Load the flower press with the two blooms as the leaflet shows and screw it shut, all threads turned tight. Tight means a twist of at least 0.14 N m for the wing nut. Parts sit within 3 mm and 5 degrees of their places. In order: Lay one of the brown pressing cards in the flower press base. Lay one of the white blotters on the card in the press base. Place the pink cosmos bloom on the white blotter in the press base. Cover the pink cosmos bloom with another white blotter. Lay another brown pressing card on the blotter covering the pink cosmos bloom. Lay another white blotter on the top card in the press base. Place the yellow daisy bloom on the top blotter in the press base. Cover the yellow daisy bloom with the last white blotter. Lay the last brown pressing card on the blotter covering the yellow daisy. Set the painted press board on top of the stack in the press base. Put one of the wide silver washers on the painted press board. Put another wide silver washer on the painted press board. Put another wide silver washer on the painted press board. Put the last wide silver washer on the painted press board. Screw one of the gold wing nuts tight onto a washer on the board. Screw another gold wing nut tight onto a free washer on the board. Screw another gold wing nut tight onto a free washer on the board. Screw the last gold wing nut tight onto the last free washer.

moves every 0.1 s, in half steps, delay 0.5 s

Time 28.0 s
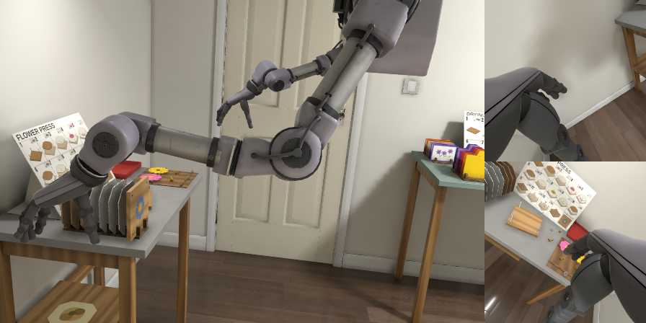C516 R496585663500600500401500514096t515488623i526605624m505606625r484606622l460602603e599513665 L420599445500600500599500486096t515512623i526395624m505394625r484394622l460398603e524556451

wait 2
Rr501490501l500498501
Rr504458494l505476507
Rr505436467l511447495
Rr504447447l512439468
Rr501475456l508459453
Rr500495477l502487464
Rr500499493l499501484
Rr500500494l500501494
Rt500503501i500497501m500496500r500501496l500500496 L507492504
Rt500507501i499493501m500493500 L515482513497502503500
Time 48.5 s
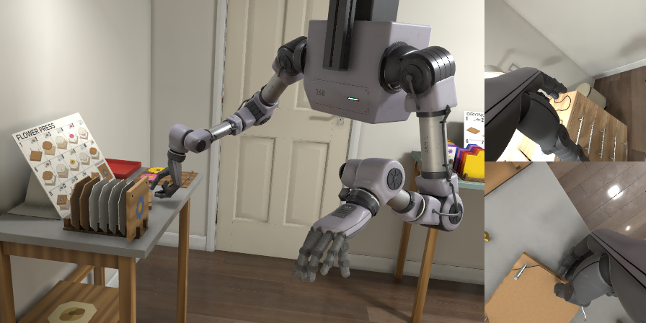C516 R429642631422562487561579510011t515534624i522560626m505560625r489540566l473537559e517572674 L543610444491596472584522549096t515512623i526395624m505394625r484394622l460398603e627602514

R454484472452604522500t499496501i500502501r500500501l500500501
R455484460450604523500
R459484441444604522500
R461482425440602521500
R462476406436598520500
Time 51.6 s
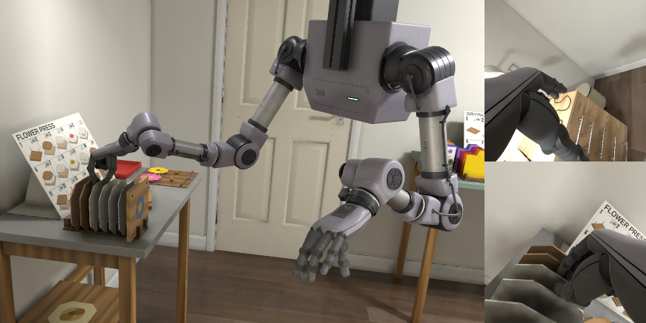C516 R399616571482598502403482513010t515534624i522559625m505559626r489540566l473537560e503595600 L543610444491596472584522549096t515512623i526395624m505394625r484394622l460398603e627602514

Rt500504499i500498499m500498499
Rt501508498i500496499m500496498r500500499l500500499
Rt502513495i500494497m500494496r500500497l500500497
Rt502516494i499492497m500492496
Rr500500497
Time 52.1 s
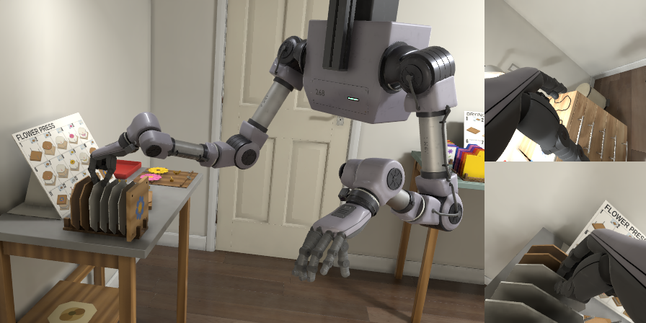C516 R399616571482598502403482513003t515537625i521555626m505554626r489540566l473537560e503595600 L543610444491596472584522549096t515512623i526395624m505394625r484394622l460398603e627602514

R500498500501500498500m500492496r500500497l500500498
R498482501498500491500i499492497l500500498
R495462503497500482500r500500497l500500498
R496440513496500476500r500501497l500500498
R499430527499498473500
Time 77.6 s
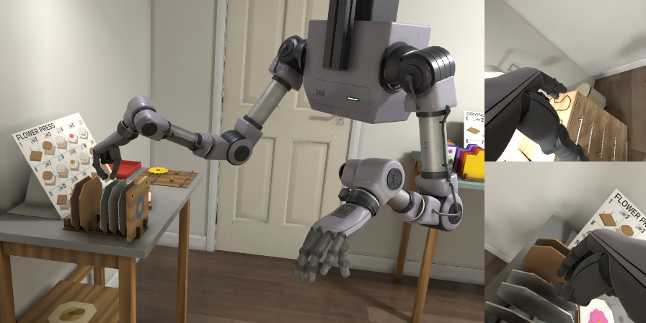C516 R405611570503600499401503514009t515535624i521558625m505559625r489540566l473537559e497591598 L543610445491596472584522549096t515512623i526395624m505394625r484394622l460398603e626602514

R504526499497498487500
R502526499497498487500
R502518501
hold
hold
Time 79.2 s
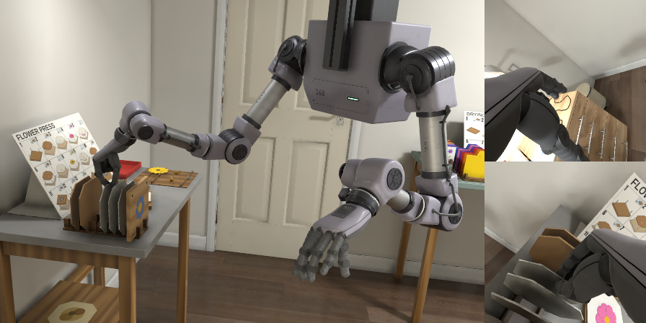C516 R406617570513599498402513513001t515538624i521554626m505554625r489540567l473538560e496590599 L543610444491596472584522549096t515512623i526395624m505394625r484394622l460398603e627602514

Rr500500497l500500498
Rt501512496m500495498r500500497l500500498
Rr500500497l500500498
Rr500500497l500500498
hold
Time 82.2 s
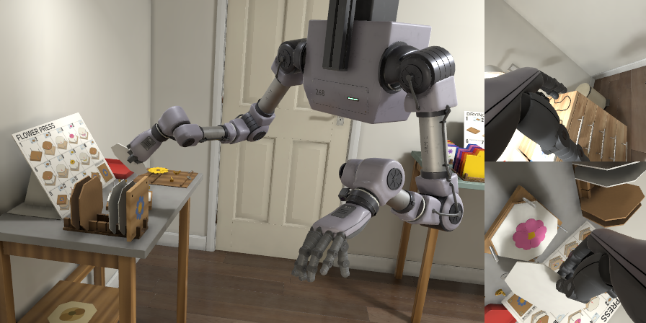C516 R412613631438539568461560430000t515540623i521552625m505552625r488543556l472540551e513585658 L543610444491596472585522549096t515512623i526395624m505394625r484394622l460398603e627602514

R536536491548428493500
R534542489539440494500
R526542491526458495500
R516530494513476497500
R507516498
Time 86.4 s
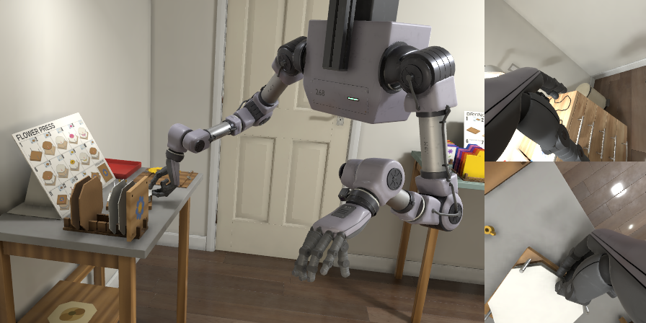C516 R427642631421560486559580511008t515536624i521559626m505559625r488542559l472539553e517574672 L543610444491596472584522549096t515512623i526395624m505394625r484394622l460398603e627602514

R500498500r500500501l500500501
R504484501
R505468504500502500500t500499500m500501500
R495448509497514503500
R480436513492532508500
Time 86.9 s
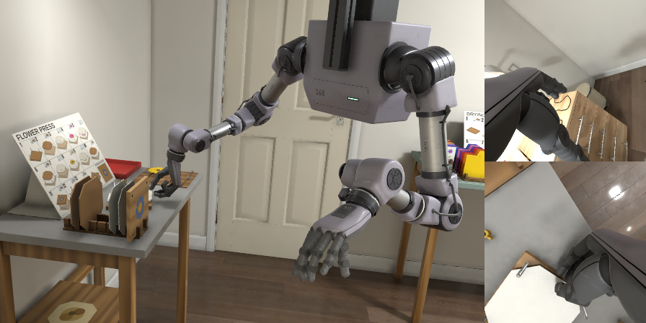C516 R429643631423562487561579511010t515535624i522560626m505559625r489540565l473538559e517573673 L543610444491596472584522549096t515512623i526395624m505394625r484394622l460398603e627602514

R453442520481562515500
R433456525471588521500
R423470524464606523500
R422478520462610523500
R428486507459610522500
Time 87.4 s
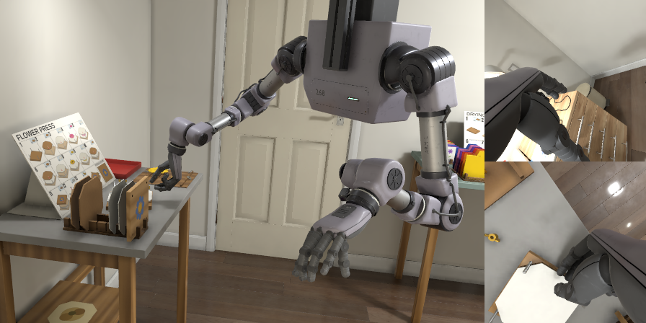C516 R428635633421560491560580506012t514533625i522560626m505560625r489540566l473538559e514565678 L543610444491596472585522549096t515512623i526395624m505394625r484394622l460398603e627602514

R432490489454610522500
R441494465449606519500
R445496437446606516500
R445492406442604513500
R446486381441602510500
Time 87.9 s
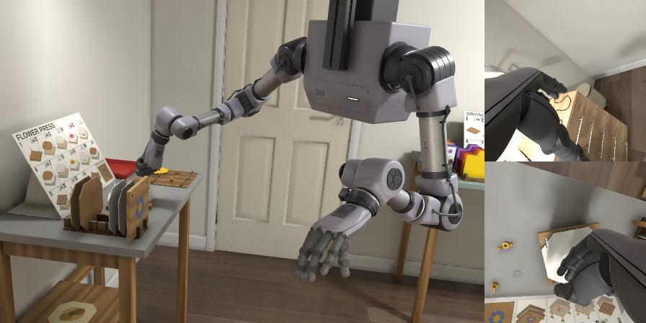C516 R411625640426551543523580445012t514533625i522560626m505560625r489540566l473538559e507566674 L543610444491596472584522549096t515512623i526395624m505394625r484394622l460398603e627602514

R450474361442596509500
R449460349444594507500
R453446343446588506500
R458440347449584504500
R468448362451580505500
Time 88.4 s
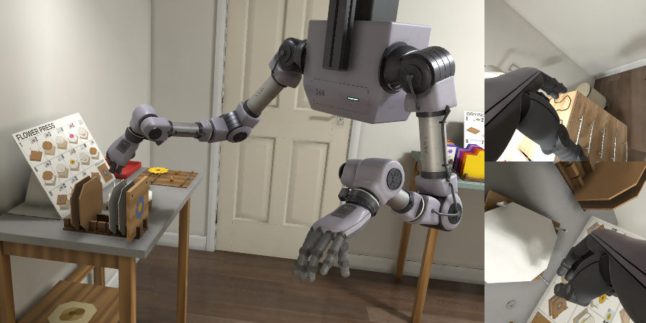C516 R399624630469569565455550426012t514533625i522560626m505560625r489540566l473538559e497584645 L543610445491596472584522549096t515512623i526395624m505394625r484394622l460398603e626602514

R475462383455574506500
R484490423463560506500
R492510462474546505500
R499516489487526503500
hold
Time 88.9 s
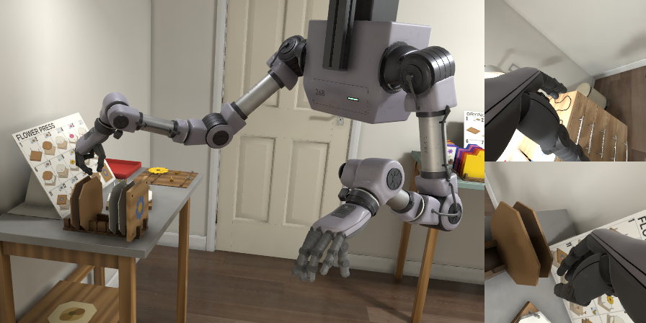C516 R387613588510596527404516476012t514533625i522560626m505560625r489540566l473538559e482580607 L543610444491595472584522549096t515512623i526395624m505394625r484394622l460398603e626602514

R500500500
hold
R501502502
R502510501499500502500
R502518501
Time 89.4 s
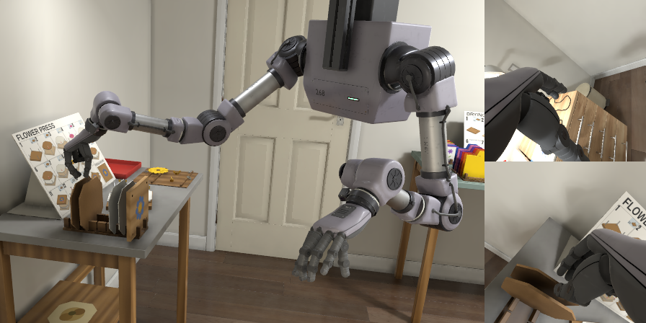C516 R384611572511599499402511514012t514533625i522560626m505560625r489540566l473538559e479575594 L543610445491596472584522549096t515512623i526395624m505394625r484394622l460398603e627602514

R502524501
R499522502
R499514502
hold
hold
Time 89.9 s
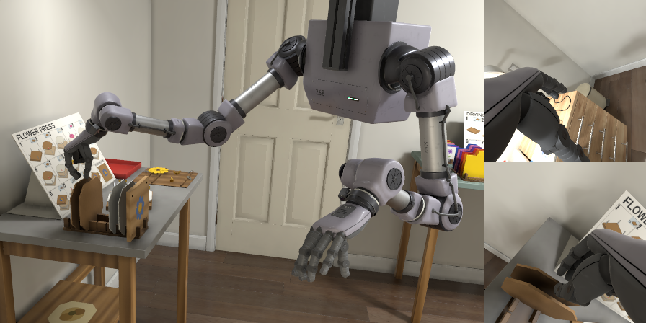C516 R384613573511599499402511514012t514533625i522560626m505560625r489540566l473538559e480576594 L543610444491596472584522549096t515512623i526395624m505394625r484394622l460398603e627602514

Rt501503500i500497500m500499500
Rt501506500i499494500m500495500
Ri499494500
Rt500506500i499493499m500495500
Ri500496499m500495500
Rt500501499i500498499m500495500
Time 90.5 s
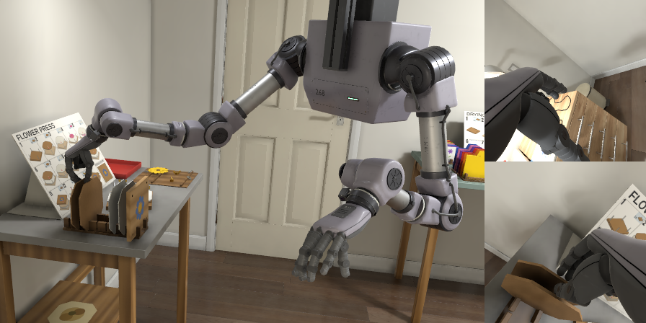C516 R384616573510599499402511514012t514533625i522560626m505560625r489540566l473538559e481577595 L543610444491596472584522549096t515512623i526395624m505394625r484394622l460398603e627602514

Rt501508498i500496499m500498499
Rt501514495i499493497m500497497r500500497l500500498
Rt502519493i499491497m500496496
R500498500499500502500t502517494m500494497r500500497l500500497
R502484499500500506500t502515494m500494497r500500497
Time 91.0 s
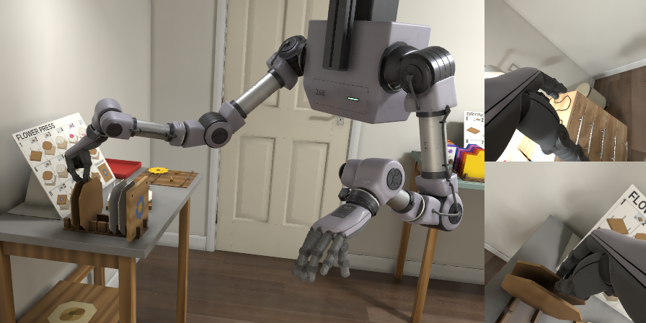C516 R384616573510599499402511514001t515538625i521554626m505554626r489540566l473538559e481577595 L543610444491596472584522549096t515512623i526395624m505394625r484394622l460398603e627602514

R502466501500500508500i499490496l500500498
R503442505501500511500r500500497l500500498
R503424511503498511500
R505414520506496510500i499491497r500501497l500500498
R505414533510490507500
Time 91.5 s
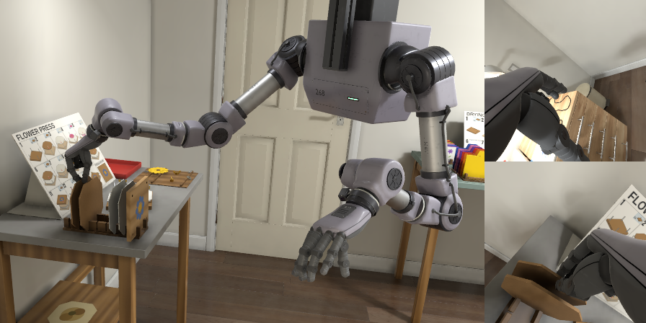C516 R384616573509600499401509514000t515540625i521554626m505554625r489540563l473538557e481577595 L543610444491596472584522549096t515512623i526395624m505394625r484394622l460398603e627602514

R507432558524478505500r500501497l500501498
R511460586539466503500
R517488609549456501500
R522502621558450500500r500501499l500501498
R527516626567442498500
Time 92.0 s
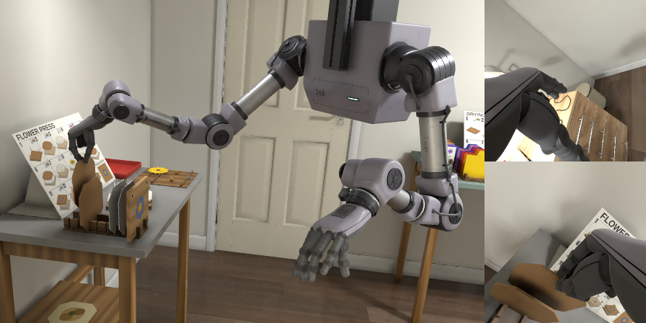C516 R385601575501600501401501513000t515540624i521554626m505554625r489541559l473538554e482579598 L543610444491596472584522549096t515512623i526395624m505394625r484394622l460398603e627602514

R530530623571438497500
R534548616576432494500
R537562604581428492500
R540564588584422488500
R542558574583420486500
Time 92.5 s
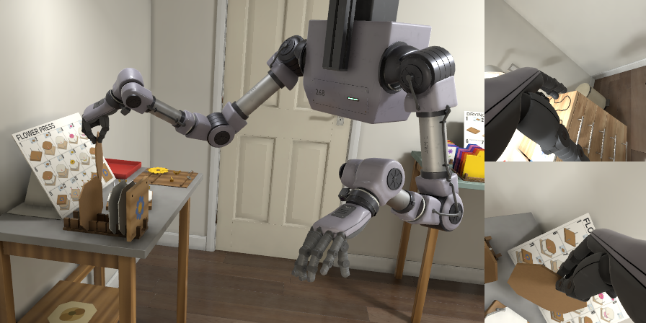C516 R389591603490591540403500476000t515540624i521554626m505554625r488542556l472539552e483581615 L543610444491596472585522549096t515512623i526395624m505394625r484394622l460398603e627602514

R543550560581418485500
R547546546582416483500
R553544525578414482500
R557544510574412481500
R561542498565416483500
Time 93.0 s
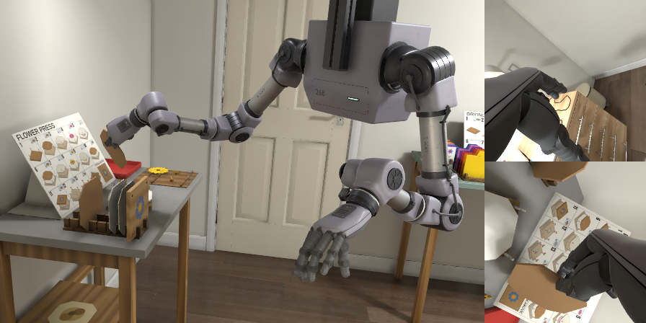C516 R397603631455549574436541434000t515540624i521554626m505554625r488542556l472540551e499584646 L543610444491596472585522549096t515512623i526395624m505394625r484394622l460398603e627602514

R565542489561418484500
R567548482554422486500
R564552480545428488500
R552552484534442489500
R534542489526458491500
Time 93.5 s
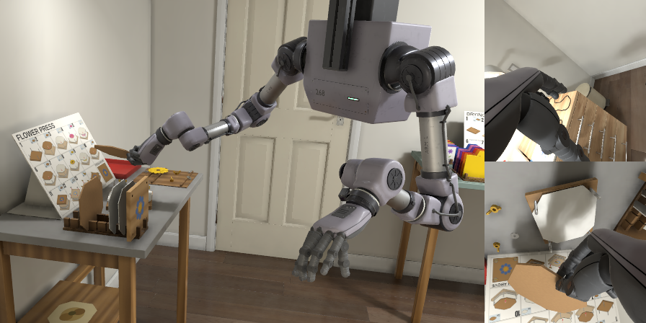C516 R409613637410515542493589454000t515540624i521554626m505554625r488542556l472540551e515574671 L543610444491596472585522549096t515512623i526395624m505394625r484394622l460398603e627602514

R516526494514478496500
R505510497
Rt503515495i499490496l500501500
R499500502501500498500
hold
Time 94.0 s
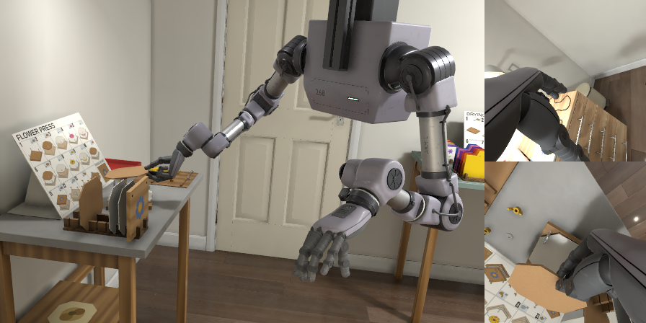C516 R424626631402518489519598498000t515540624i521554626m505554625r488542556l472540551e524565681 L543610445491596472585522549096t515512623i526395624m505394625r484394622l460398603e627602514

R500500500
hold
hold
R498508499501504498500
R497518497499508496500
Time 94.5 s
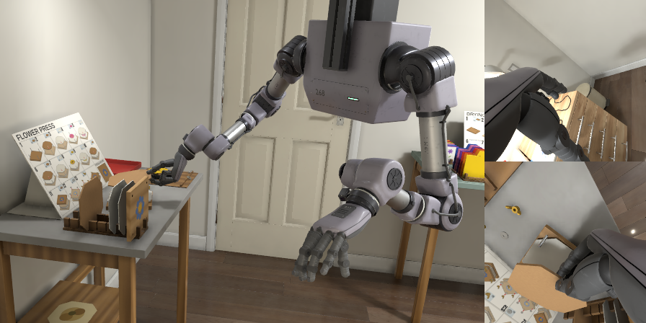C516 R425628631404521483520598504000t515540624i521553626m505554625r488542556l472540551e526566681 L543610444491596472584522549096t515512623i526395624m505394625r484394622l460398603e627602514

R499532496499508496500
R501542498
R500546500
R500540500
R501522498
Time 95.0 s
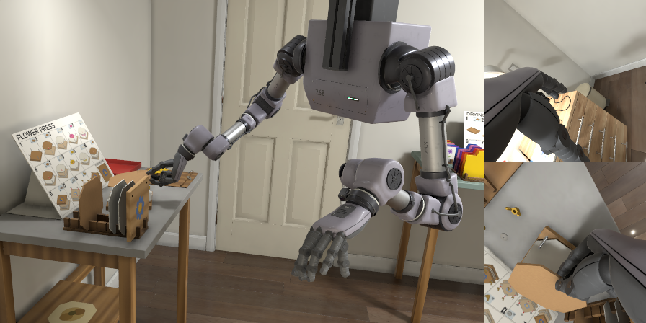C516 R425629631404522484521598503000t515540624i521553626m505554625r488542556l472540551e526567680 L543610445491596472584522549096t515512623i526395624m505394625r484394622l460398603e627602514

Rt502511496i499492497m500496498
Rt501504499i500497499m500499499
Rt500499500i500501500m500501500
hold
Rt500499500i500501500m500501500
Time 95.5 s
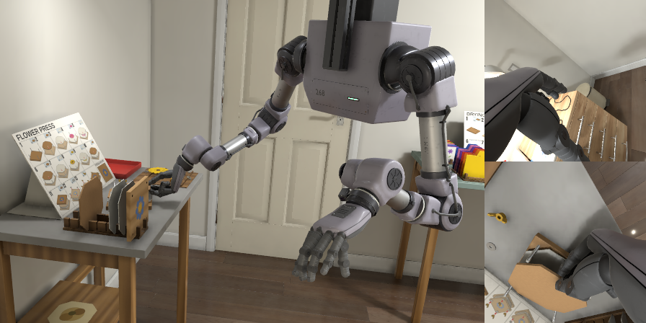C516 R425639630404523487523597503000t515540624i521553626m505554625r488542556l472540551e531579671 L543610444491596472584522549096t515512623i526395624m505394625r484394622l460398603e626602514

Ri500501500m500501500
Rt500497500i500503500m500503500
Rt500495500i501507500m500505500r500499503l500499502
Ri501505499r500498506l501498505
Rm500502500r500497507l501497506
Rt500500499r500499506l500498506
Rr500500504
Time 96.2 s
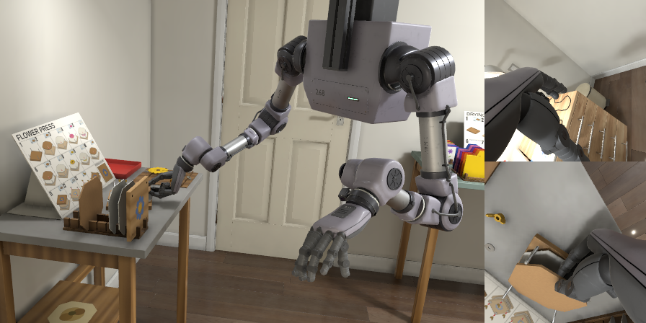C516 R425640630404523487523597503003t515537625i521556626m505556625r488542556l472540551e532580670 L543610444491596472584522549096t515512623i526395624m505394625r484394622l460398603e627602514

R500500500501500498500r500500503
R499500502501500490500i500499500r500500502l500500501
R498500501503498480500l500500501
R498498501505496474500
R498500501505496468500
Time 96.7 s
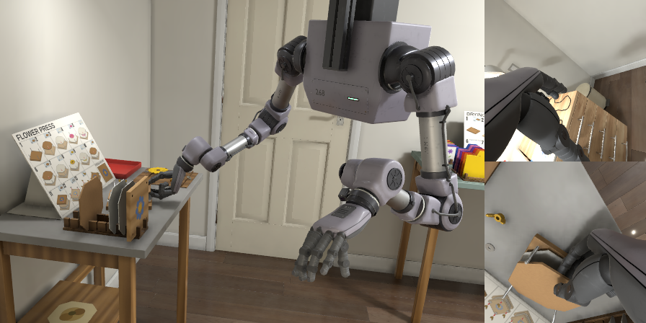C516 R425640630404523487523597503013t515533625i522561625m505560625r489540563l473537557e532580670 L543610444491596472584522549096t515512623i526395624m505394625r484394622l460398603e627602514

R499500502505496466500
R499500502505496468500
R504502501505498474500
R508502502503498480500
R512504503502500486500
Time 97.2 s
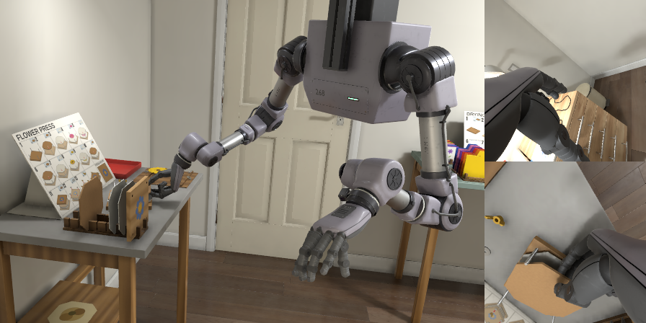C516 R425640630407534486534594505012t515534624i522560625m505560625r489540566l473537559e527577672 L543610444491596472584522549096t515512623i526395624m505394625r484394622l460398603e627602514

R512502503501500490500
R510504501502500494500
R508502500501500496500
hold
R501500502501500498500
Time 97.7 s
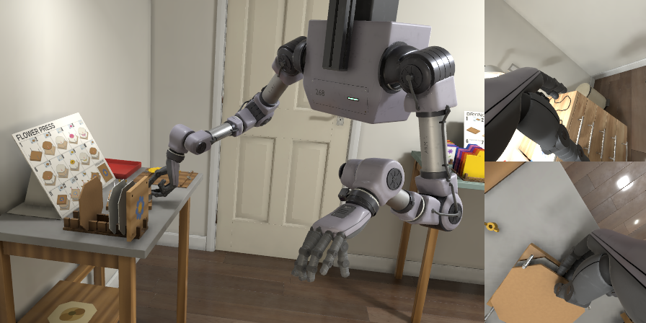C516 R426641631419557486556582510012t515534624i522560625m505560625r489540566l473537559e518574673 L543610444491596472584522549096t515512623i526395624m505394625r484394622l460398603e627602514

hold
hold
R504484501
R508466502499502502500i500499500m500499500
R503448505497512503500t500501500
